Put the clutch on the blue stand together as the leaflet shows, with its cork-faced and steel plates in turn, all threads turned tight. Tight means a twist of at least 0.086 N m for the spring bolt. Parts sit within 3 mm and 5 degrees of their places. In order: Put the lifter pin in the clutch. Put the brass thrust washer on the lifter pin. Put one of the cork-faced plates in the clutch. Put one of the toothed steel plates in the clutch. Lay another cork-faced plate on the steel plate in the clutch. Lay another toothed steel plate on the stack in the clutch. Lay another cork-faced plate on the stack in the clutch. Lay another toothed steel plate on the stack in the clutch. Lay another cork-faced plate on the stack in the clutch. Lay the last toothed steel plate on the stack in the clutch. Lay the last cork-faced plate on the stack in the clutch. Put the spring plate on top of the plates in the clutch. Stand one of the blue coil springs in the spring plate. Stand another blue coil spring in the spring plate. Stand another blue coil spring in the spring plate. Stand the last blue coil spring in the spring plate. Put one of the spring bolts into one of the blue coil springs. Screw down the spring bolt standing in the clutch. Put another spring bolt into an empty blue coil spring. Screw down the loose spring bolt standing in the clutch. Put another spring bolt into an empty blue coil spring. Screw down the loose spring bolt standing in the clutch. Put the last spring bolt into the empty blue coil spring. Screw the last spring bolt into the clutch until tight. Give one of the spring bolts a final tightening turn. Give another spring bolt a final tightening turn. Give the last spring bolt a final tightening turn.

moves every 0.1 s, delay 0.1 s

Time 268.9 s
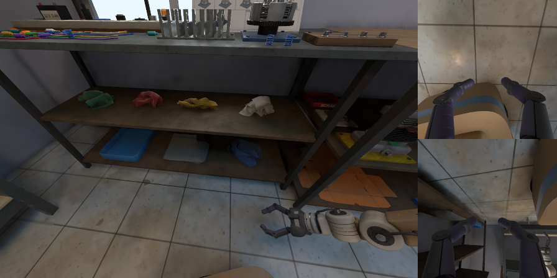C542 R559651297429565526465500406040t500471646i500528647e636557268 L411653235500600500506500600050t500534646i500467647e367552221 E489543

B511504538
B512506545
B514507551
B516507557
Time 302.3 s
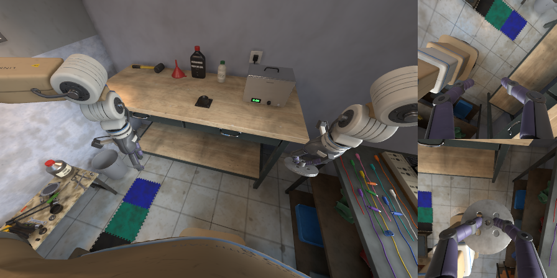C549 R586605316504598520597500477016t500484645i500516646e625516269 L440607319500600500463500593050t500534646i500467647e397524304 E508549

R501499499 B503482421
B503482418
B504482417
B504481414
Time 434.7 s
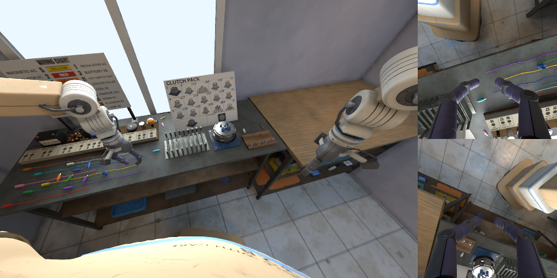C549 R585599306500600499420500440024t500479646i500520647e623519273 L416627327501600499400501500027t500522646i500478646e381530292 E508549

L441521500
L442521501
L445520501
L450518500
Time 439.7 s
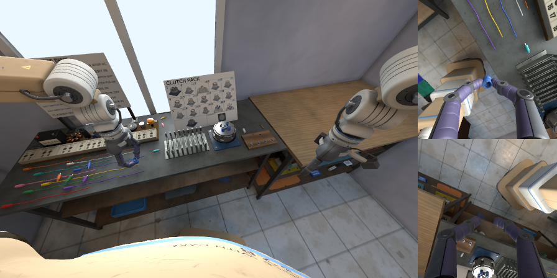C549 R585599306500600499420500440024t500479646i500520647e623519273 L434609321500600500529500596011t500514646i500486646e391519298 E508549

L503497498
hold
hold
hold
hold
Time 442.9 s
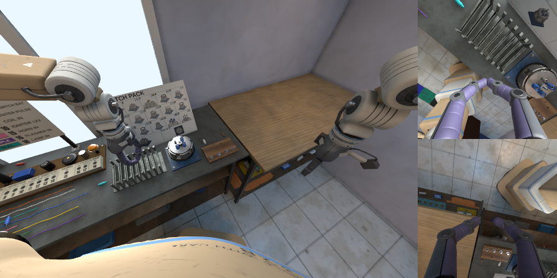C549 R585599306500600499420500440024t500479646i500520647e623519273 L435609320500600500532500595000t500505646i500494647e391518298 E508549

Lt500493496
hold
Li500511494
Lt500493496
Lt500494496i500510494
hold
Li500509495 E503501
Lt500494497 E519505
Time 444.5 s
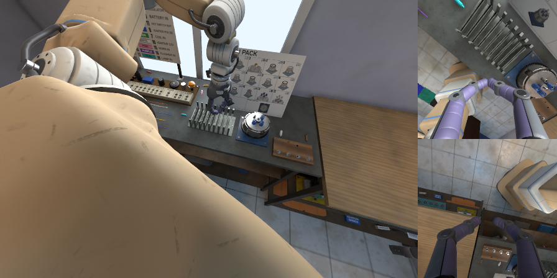C561 R613596224500600500402500519024t500479646i500520647e614516173 L524605345500600500592500540000t500507644i500495644e479515363 E556561

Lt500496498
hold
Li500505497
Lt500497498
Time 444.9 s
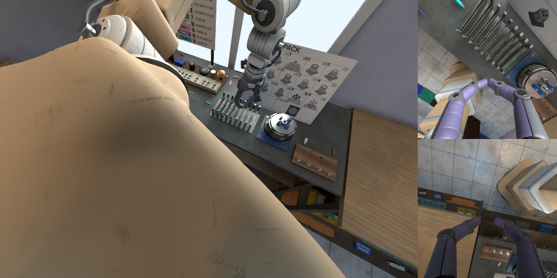C562 R611595212500600500405500531024t500479646i500520647e606515161 L538605342500600500596500528000t500507643i500495644e494514366 E563563

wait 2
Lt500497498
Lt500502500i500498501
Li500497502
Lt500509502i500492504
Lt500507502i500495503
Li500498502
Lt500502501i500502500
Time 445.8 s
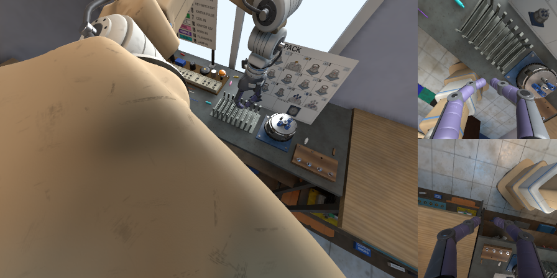C562 R611595212500600500405500531024t500479646i500520647e606515161 L538605342500600500596500528010t500516645i500489648e494514366 E563563

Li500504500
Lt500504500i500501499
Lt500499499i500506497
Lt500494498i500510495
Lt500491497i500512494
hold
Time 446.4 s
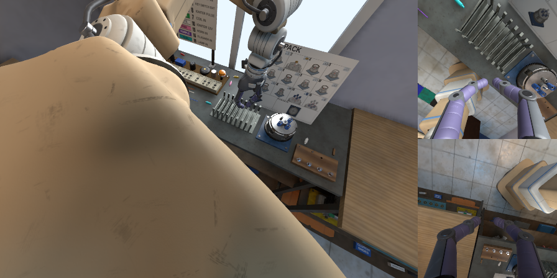C562 R611595211500600500405500531024t500479646i500520647e606515161 L538605342500600500596500528000t500514644i500497644e494514366 E563563

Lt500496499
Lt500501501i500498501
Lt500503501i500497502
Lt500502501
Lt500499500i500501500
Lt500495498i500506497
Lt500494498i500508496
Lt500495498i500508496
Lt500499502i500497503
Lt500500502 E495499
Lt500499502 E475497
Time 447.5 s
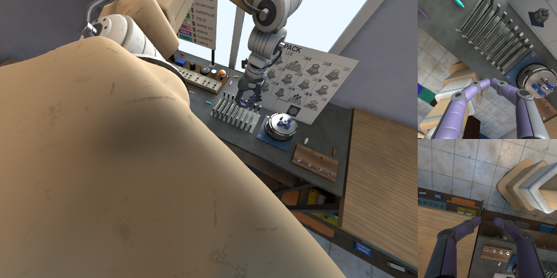C562 R611595212500600500405500531024t500479646i500520647e606515161 L538605342500600500596500528000t500512645i500497645e494514366 E563563

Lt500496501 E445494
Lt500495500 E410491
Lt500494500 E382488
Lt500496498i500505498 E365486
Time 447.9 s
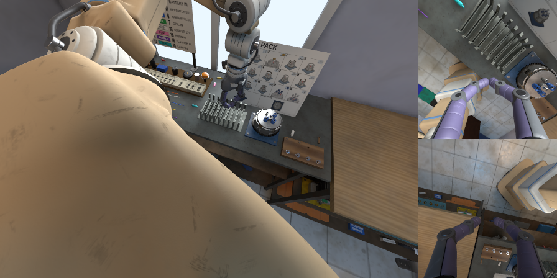C561 R614596231500600500401500513024t500479646i500520647e618516180 L518605347500600500589500545000t500510647i500495647e471515361 E553562

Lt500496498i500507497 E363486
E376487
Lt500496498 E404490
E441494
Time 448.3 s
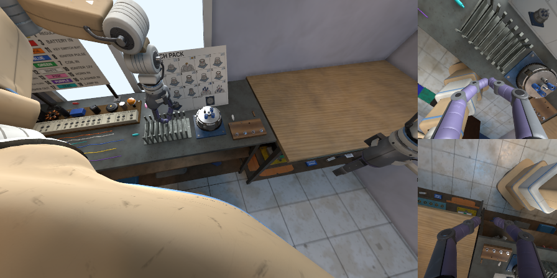C558 R595597296500600499412500453024t500479646i500520647e628517257 L449606332500600500546500589000t500508646i500495647e403516317 E517558

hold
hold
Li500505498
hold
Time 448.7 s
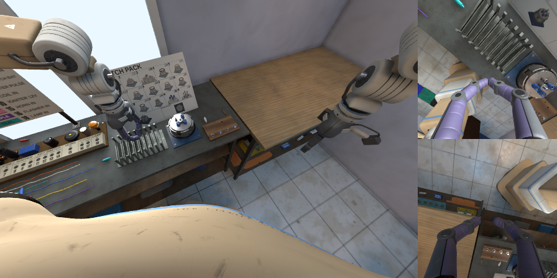C557 R585597308500600499420500440024t500479646i500520647e623517275 L435606323500600500532500595000t500508646i500495647e391516301 E508557

Lt500497498
hold
L500499499500499500500
L498499499500494500500t500501499i500499499
L496500498500486500500t500509500i500489500
L493501498500475500500t500515500i500481500
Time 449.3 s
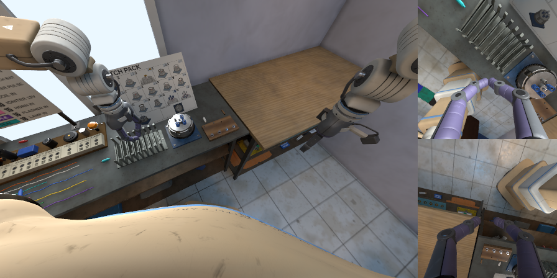C557 R585597308500600499420500440024t500479646i500520647e623517275 L435606323500600500528500596000t500509646i500495647e391516301 E508557

L490501499500465500500
L487502499501457500500
L486503498501453500500
L485503498500451500500e494498494
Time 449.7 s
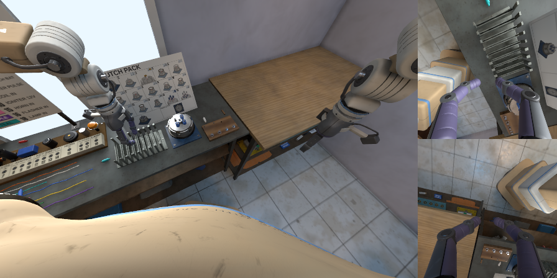C557 R585597308500600499420500440024t500479646i500520647e623517275 L430608323500600500472500596029t500524646i500478647e386519298 E508557

L485502499500450500500e495495494
L486501499500451500500e494500494
L486502498500451500500
L486503498500453500500
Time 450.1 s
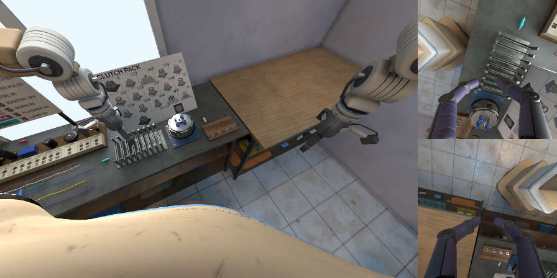C557 R585597308500600499420500440024t500479646i500520647e623517275 L424610323500600500414500552031t500524646i500477647e383519294 E508557

L487502499500455500500
L489502499500461500500
L491501499500468500500
L494500498500477500500
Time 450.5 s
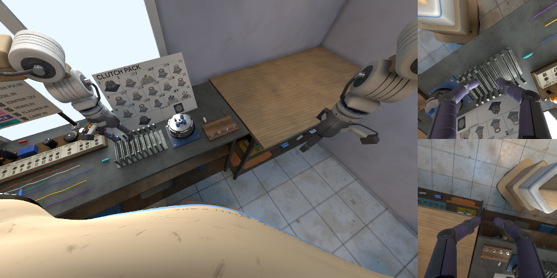C557 R585597308500600499420500440024t500479646i500520647e623517275 L418611323500600500400500492031t500524646i500477647e379522291 E508557

L496500498500485501500
L498500499500492501500e502497502
L500499499500497500500
hold
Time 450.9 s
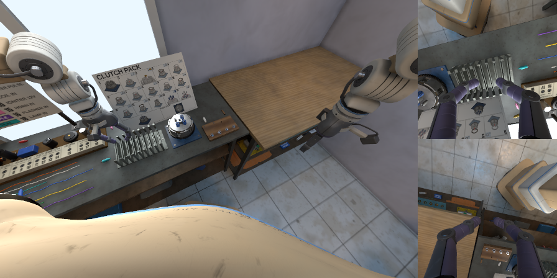C557 R585597308500600499420500440024t500479646i500520647e623517275 L417612323500600500404500472031t500524646i500477647e379522291 E508557

hold
hold
B497501500
B490503500
B482505500
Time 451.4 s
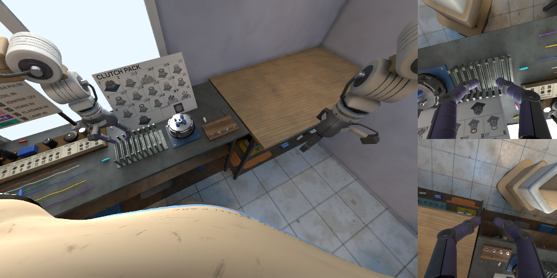C557 R585597308500600499420500440024t500479646i500520647e623517275 L417612323500600500404500472031t500524646i500477647e379522291 E508557

B473507499
B466509499
B460511499
B453513499
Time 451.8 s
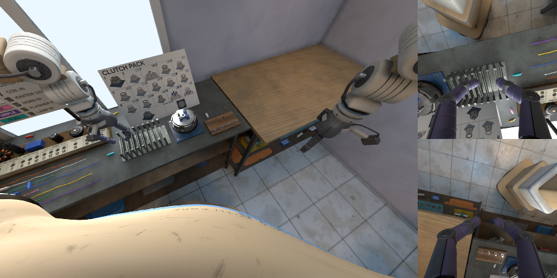C557 R585597308500600500420500440024t500479646i500520647e622517272 L417611322500600500404500472031t500524646i500477647e378522288 E508557

B447514499
B442515499
B438516499
B435517499
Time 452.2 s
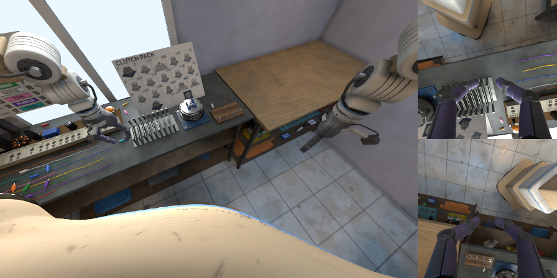C557 R585597308500600499420500440024t500479646i500520647e622517271 L417611322500600500404500472031t500524646i500477647e377522287 E508557

B433518499
B431519499
B429519499
B430519499
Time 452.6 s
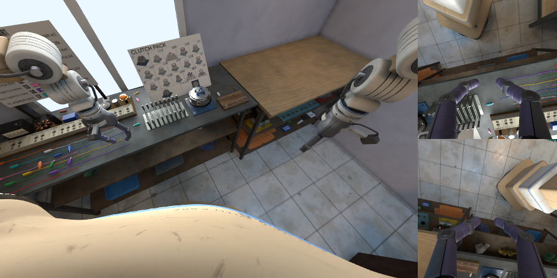C557 R585597308500600499420500440024t500479646i500520647e622517271 L417612322500600500404500472031t500524646i500477647e377522287 E508557

B432519499
B435518499
L501499501 B437517499
B442515499
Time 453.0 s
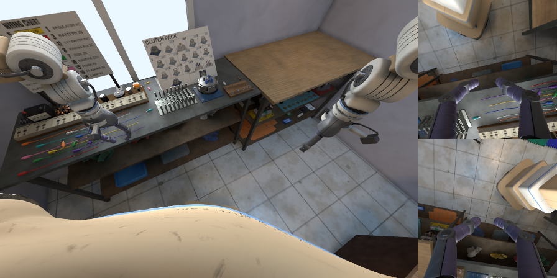C557 R585597309500600499420500440024t500479646i500520647e623517275 L417612323500600500404500472031t500524646i500477647e379522291 E508557

B446514499
B453513499
B460511499
B465509499
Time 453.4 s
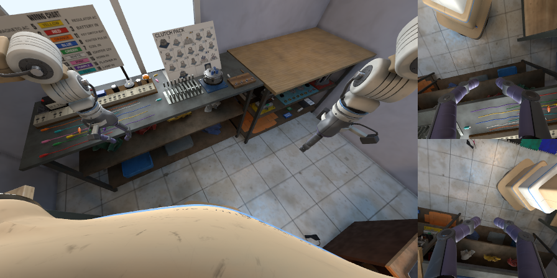C557 R585597309500600500420500440024t500479646i500520647e623517274 L417611323500600500404500472031t500524646i500477647e379522290 E508557

B474507500
B482505500
B490503500
hold
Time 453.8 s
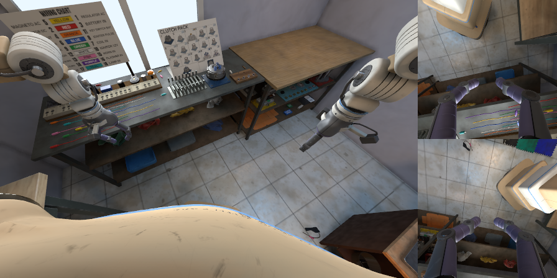C557 R585597309500600500420500440024t500479646i500520647e623517276 L417611323500600500404500472031t500524646i500477647e380522292 E508557

hold
hold
hold
hold
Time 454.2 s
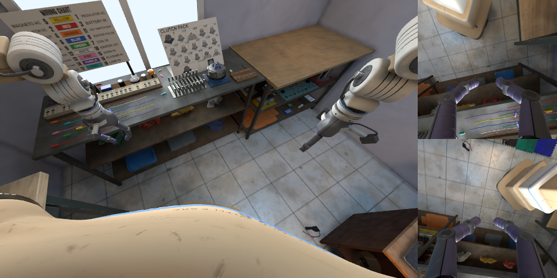C557 R585597308500600499420500440024t500479646i500520647e623517275 L417612323500600500404500472031t500524646i500477647e379522291 E508557

hold
hold
hold
B502499500
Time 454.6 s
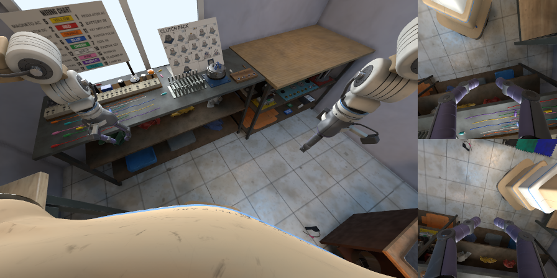C557 R585597308500600499420500440024t500479646i500520647e623517275 L417611323500600500404500472031t500524646i500477647e379522291 E508557

B507496500
B512492500
B517489500
B523486501
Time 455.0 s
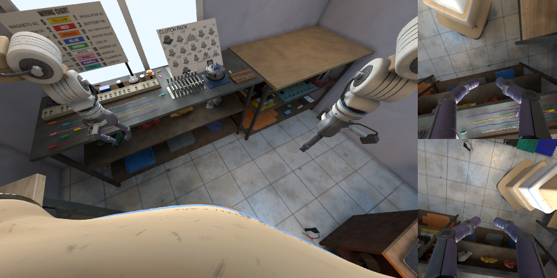C557 R585597309500600499420500440024t500479646i500520647e624517276 L417612323500600500404500472031t500524646i500477647e380522292 E508557

B527484501
B531481501
B535479500
B539477500
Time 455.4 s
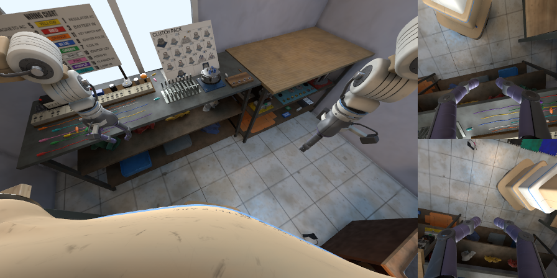C557 R585597309500600499420500440024t500479646i500520647e622517274 L417612323500600500404500472031t500524646i500477647e378522290 E508557

B542475501
B543474501
B545472501
B545472501
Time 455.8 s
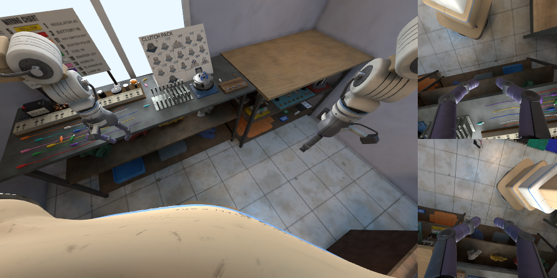C557 R585597309500600499420500440024t500479646i500520647e623517275 L417612323500600500404500472031t500524646i500477647e379522291 E508557

B546472501
B546473500
B543474500
B541475501
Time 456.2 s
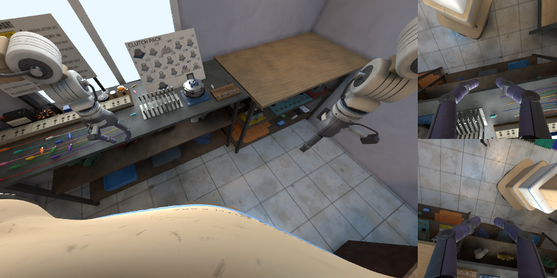C557 R585597308500600499420500440024t500479646i500520647e623517275 L417611323500600500404500472031t500524646i500477647e379522290 E508557

B540476501
B537477501
B533480501
B529483500
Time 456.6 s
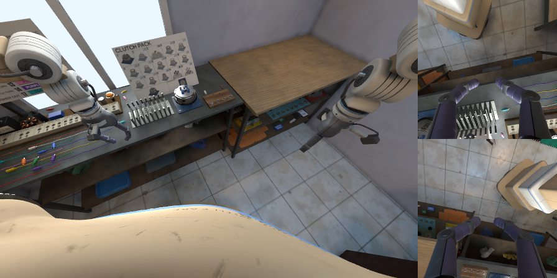C557 R585597308500600499420500440024t500479646i500520647e623517275 L417611322500600500404500472031t500524646i500477647e379522290 E508557

B524486500
B519488500
B514491500
B508495501
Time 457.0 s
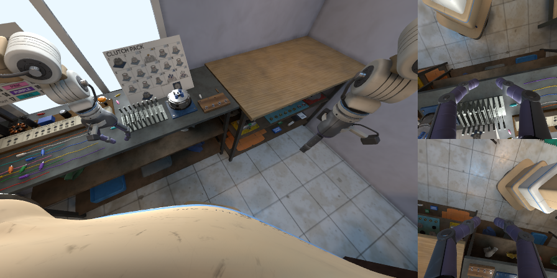C557 R585597308500600499420500440024t500479646i500520647e623517274 L417611322500600500404500472031t500524646i500477647e378522290 E508557

hold
hold
hold
hold
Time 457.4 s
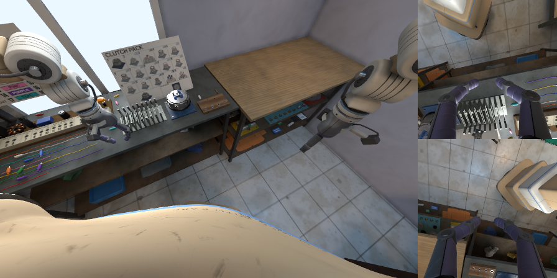C557 R585597308500600500420500440024t500479646i500520647e624517275 L417611323500600500404500472031t500524646i500477647e379522291 E508557

hold
hold
hold
L500499498500501500500
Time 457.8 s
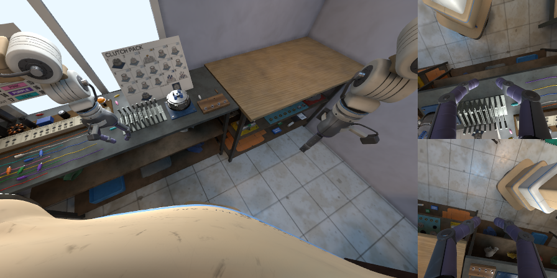C557 R585597308500600499420500440024t500479646i500520647e623517275 L417611323500600500404500472031t500524646i500477647e379522291 E508557

L497501494500508500500
L493504490500516500500
L489506487500523500500
L488508485500527500500
